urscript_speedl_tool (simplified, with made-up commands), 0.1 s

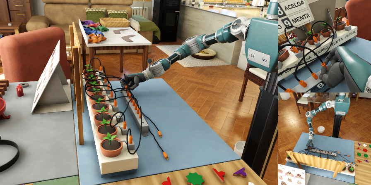R -48 553 1220, -42 56 -71, -88 -5 48, 1, tips 18 35 107, 18 58 107, 7 45 63, -10 44 55, -23 42 50. Base. Camera 1414, 2 42 91, 100 -5 0

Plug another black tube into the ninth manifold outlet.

speedl(in_tool([-0.012, 0.000, 0.010, 0.00, 0.00, 0.00]), a=5)
rq_move(253)
set_thumb([0.000, 0.000, 0.000])
set_index([0.000, 0.000, 0.000])
set_middle([0.000, 0.000, 0.000])
set_ring([0.000, 0.000, 0.000])
set_little([0.000, 0.000, 0.000])
set_base([0.000, 0.000, 0.00])
